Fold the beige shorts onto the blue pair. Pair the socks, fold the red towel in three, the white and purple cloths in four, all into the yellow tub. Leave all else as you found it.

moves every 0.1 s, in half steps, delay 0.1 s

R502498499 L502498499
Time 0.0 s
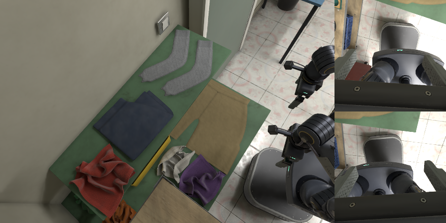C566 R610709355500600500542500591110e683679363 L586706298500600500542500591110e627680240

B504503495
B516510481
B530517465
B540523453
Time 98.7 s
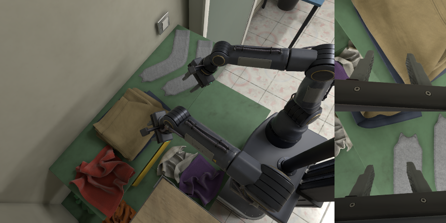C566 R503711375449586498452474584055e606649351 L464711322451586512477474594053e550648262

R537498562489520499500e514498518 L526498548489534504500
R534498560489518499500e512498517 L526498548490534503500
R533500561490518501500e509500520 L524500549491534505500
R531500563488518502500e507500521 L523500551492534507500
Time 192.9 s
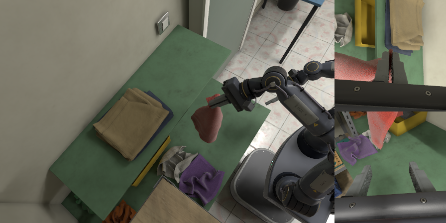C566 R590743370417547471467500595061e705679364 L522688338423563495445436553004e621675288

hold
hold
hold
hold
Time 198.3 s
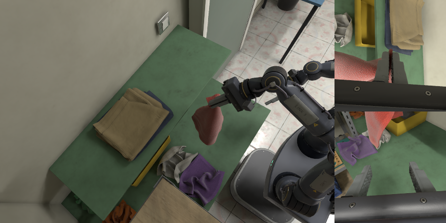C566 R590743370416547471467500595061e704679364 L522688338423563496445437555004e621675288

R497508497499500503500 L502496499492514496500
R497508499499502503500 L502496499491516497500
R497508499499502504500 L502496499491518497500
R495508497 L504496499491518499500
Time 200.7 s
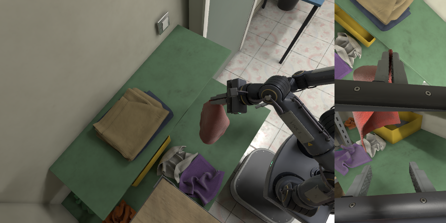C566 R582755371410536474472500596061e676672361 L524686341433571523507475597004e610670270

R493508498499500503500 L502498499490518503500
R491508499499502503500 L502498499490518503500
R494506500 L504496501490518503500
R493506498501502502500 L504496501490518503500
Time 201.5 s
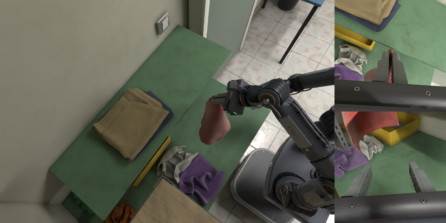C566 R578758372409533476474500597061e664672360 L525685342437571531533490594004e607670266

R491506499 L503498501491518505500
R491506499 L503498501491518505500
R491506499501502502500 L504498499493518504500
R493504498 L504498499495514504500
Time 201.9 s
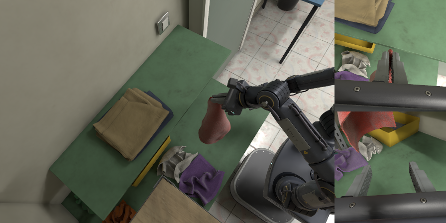C566 R576760372408532476475500597061e659673360 L525685343438571534546497589004e606670264

R496502499 L502498499495510504500
hold
hold
R501500497 L503498497500502500500
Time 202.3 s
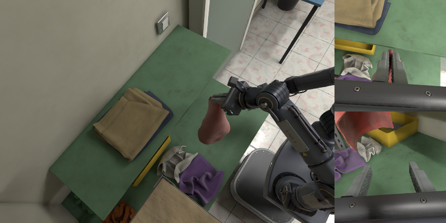C566 R575760372408531477476500597061e656673360 L525685343439571536551500586004e605670263

hold
hold
hold
hold
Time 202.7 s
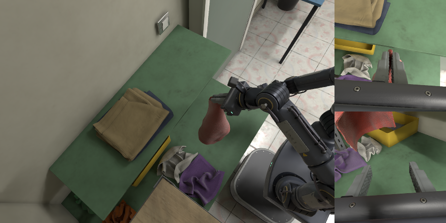C566 R575761372408531477475500597061e656673360 L525685343439571536552500586004e605670262

R502498499
hold
hold
R502500499
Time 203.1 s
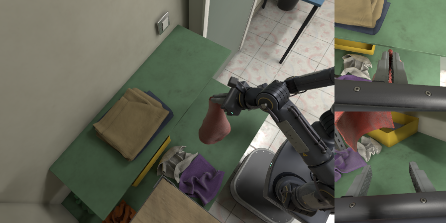C566 R575761372408531477475500597061e656673360 L525685343439571536551500586004e605670262

hold
hold
hold
hold
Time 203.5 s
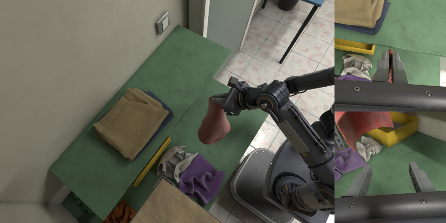C566 R575761372408531477476500597061e656674360 L525685343439571536551500586004e605670262

hold
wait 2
R494496500500498500500
R483494499499496498500
R470492499501494497500
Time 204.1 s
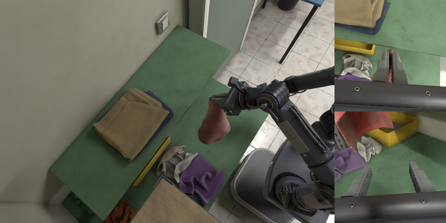C566 R574760372408532476475500597061e656674360 L525685343439571536551500586004e605670262

R462490500501492497500
R460492498501492496500
R460492498501492496500
R463492495501492497500
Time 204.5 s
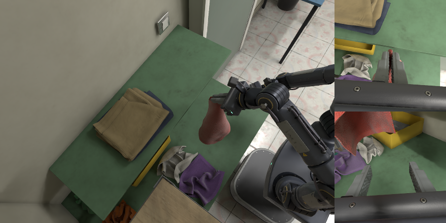C566 R565759372411534471469500595061e651674359 L525685343439571536551500586004e605670262

R461494496501492497500
R460496494501490497500
R460494494501490497500
R462494493502492499500
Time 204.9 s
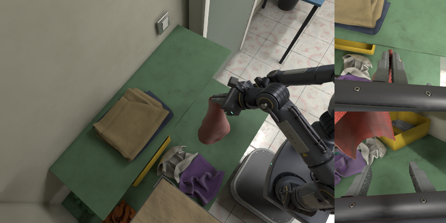C566 R557758371413536466463500593061e645676358 L525685343439571536551500586004e605670262

R464496493502492499500e464512493
R463498491500492500500
R461498490500492500500
R461498490500490500500
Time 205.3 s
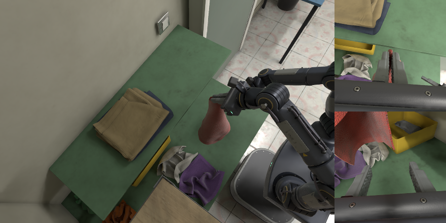C566 R548758370416537460457500590061e638679357 L525685343439571536551500586004e605670262

R462498487500490500500
R462500487500490500500
R461500483500490500500
R463502483500492500500
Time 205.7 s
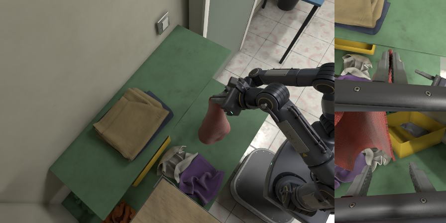C566 R538758367420538453449500586061e631682357 L525685343439571536551500586004e605670262

R465504482501494502500
R465506482501496502500
R467508481500496500500e469520489
R468510479500496500500
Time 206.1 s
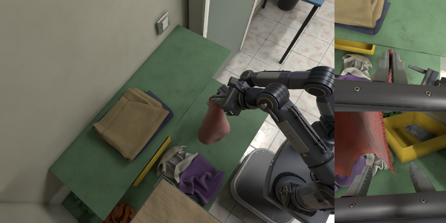C566 R530759363422538450446500584061e625686357 L525685343439571536551500586004e605670262

R470512480
R475512483
R483510487500498500500
R491504492
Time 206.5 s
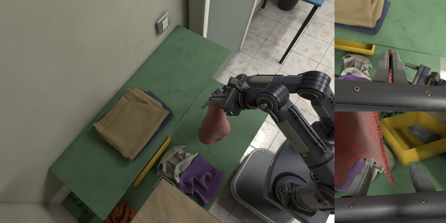C566 R524762359423538448444500583061e619690355 L525685343439571536551500586004e605670262

R499500498
hold
hold
R502498499500500500484
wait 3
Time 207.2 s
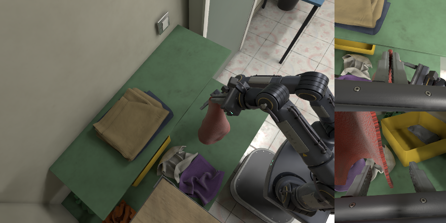C566 R523762359424538448444500583061e618691354 L525685343439571536551500586004e605670262

hold
hold
R502498499500500500485
hold
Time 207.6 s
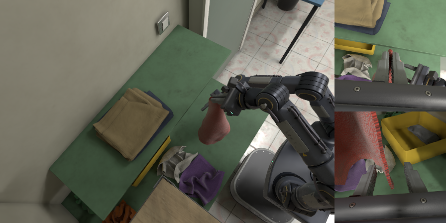C566 R523762359424538448444500583038e618691354 L525685343439571536551500586004e605670262

hold
hold
R502498499501500502485
hold
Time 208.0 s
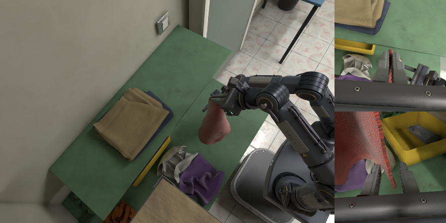C566 R523762359424538448444500583023e618691354 L525685343439571536551500586004e605670262

hold
hold
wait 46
R504500499500500500492
R504500499500500500492
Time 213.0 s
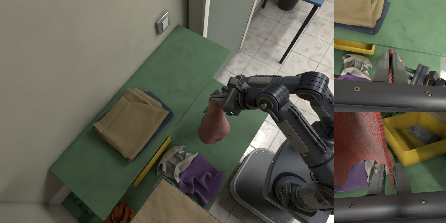C566 R523762359423537448444500583015e618691355 L525685343439571536551500586004e605670262

R502498499500500500492
hold
hold
hold
hold
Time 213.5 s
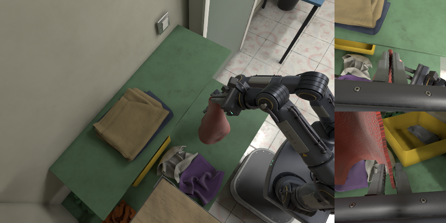C566 R523762359423538448444500583015e618691355 L525685343439571536551500586004e605670262

hold
R502498499500500500495
hold
hold
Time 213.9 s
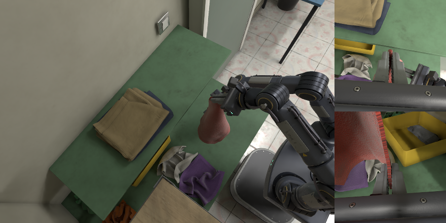C566 R523762359423538448444500583005e618691355 L525685343439571536551500586004e605670262

hold
hold
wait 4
R512496505501500497500 L504500499500504500500
R523492512503500495500 L507502496500508500500
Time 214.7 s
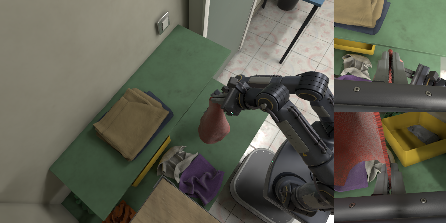C566 R523762359423538448444500583003e618691355 L525685343439571536551500586004e605670262

R534486520504500494500 L510504492500514500500
R542482524506498492500 L513508494500518500500
R549482526507496489500 L515512493500522500500
R549482528509496489500e525482494 L514514491500522500500
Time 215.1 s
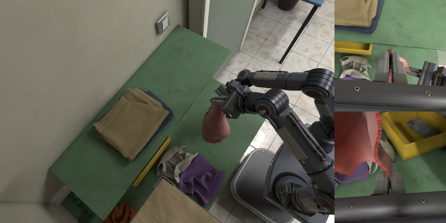C566 R531760364426544449443500582003e623687355 L527687342444571543561500580004e604670257

R546482525509496489500 L514514491500520500500
R546482525509496489500 L514516491500522500500
R548482524509496489500 L516518491497522499500
R548482524508496487500 L516520491497522499500
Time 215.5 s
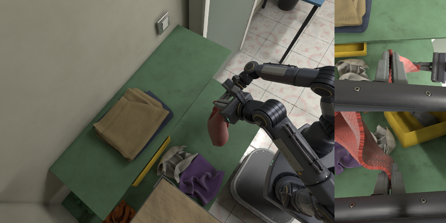C566 R541756370431553450441500581003e629683354 L529690340451571551572500569004e601671249

R547484522508496487500 L516520493500522500500
R547482522509494489500e518488492 L516520491500522500500
R547482521511494488500 L518520490499522498500
R547484521510494486500 L518522492499522498500
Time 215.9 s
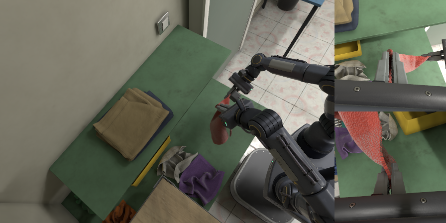C566 R551752375438562452438500579003e635680353 L532695338461572558583500557004e599672242

R546484519510494486500 L518522492500524500500
R547482521510494486500 L518524492500524500500
R547482521512494486500 L520526489498524501500
R549482520512494486500 L520530491498524501500
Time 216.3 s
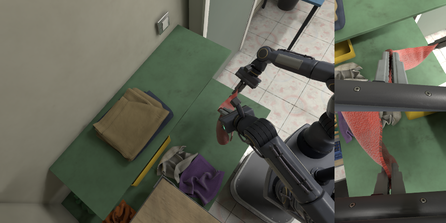C566 R561749380447572455435500576003e640677352 L535700337471572563591500542004e597673237

R551482521512492486500e514492491 L522532491499524498500
R551482521514492485500e511494490 L522534489499524498500
R551482521516490484500e513494489 L522538489498526501500
R550482519514490485500 L522540489498526501500
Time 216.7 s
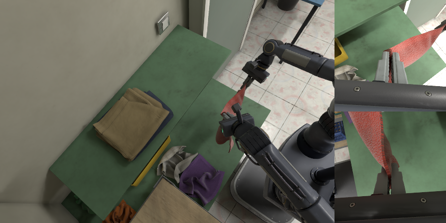C566 R571745385458582461432500573003e644675350 L539708335483573567597500525004e596675234

R550482517514490485500 L522540489497526499500
R549484515516490484500 L523540488497526499500
R547484514518492484500 L523542488498528501500
R544484511516492484500 L523540488498526501500
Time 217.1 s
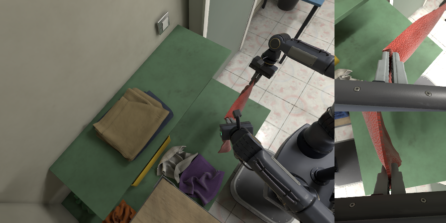C566 R582742389470590468427500568003e648673348 L544717333496574568600500506004e596675233

R542486505517492486500e510496480 L523540488498526501500
R539488504517492486500 L523538488498526501500
R538490500517492486500 L523536486498526501500
R537490498517492486500 L523534486496526501500
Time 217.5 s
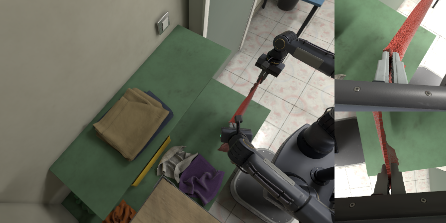C566 R590739390482596479423500564003e651672344 L548726330509574566599500486004e596675234

R535490497517492486500 L523534486496526501500
R532492496515494487500 L521534487496524501500
R528494495513494489500 L519528487496520501500
R522494495510496492500 L513520489496514501500
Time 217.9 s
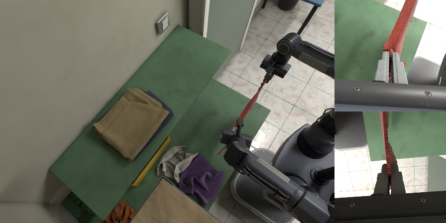C566 R597737389492599489420500560003e655671340 L553734328521576562595500469004e596673238

R512496498507498496500 L508510493498508501500
hold
hold
hold
